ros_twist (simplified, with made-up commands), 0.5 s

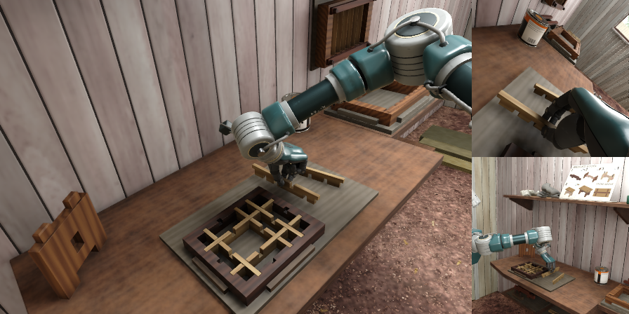R 517 -350 54, 0 -7 -100, -15 -99 7, 5, tips 15 37 124, 24 57 126, 6 57 126, -10 40 61, -21 39 55. Base. Camera 203 200 544, 54 -64 -55, -80 -60 -9

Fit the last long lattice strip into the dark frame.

twist: {linear: {x: -0.013, y: 0.057, z: 0.097}, angular: {x: 0.02, y: 0.01, z: -0.52}}
gripper: {position: 0.000}
thumb: {thumb_x: 0.000, thumb_y: 0.000, thumb_z: 0.000}
index: {index_x: 0.000, index_y: 0.000, index_z: 0.000}
middle: {middle_x: 0.000, middle_y: 0.000, middle_z: 0.000}
ring: {ring_x: 0.000, ring_y: 0.002, ring_z: -0.006}
little: {little_x: -0.001, little_y: 0.002, little_z: -0.005}
cmd_vel: {linear: {x: 0.000, y: 0.000}, angular: {z: 0.000}}
